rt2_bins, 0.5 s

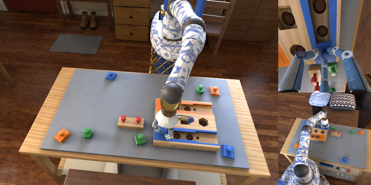R 701 -30 67, 3 0 -100, 81 -58 2, 16, tips 0 -16 146, 15 7 146, -14 7 146. Base. Camera 1153 -103 843, -65 -6 -76, -10 100 1

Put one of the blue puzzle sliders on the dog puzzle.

0 128 128 128 128 128 128 197 128 121 129 134 133 129 123 131 129 128 128 128
